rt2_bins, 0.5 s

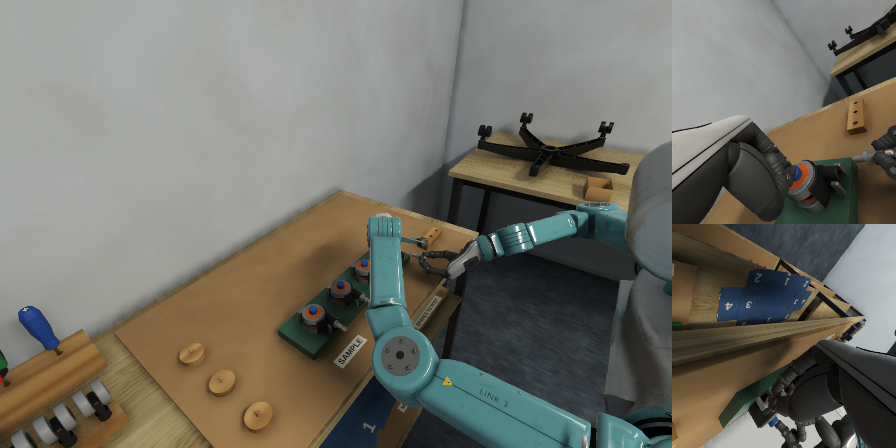R 611 -173 54, 99 -1 -16, -6 91 -41, 2, tips 15 39 125, 21 56 125, 4 55 125. L 711 -123 94, 15 -33 -93, -61 71 -35, 0, tips 21 -44 80, 17 -51 125, 6 -44 75. Base. Camera 325 536 630, 55 -65 -53, -78 -62 -4

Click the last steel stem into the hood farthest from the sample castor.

0 136 142 124 118 102 138 255 128 128 128 128 128 128 128 128 128 128 128 128 128 128 128 255 128 128 128 128 128 128 128 128 128 128 128 128
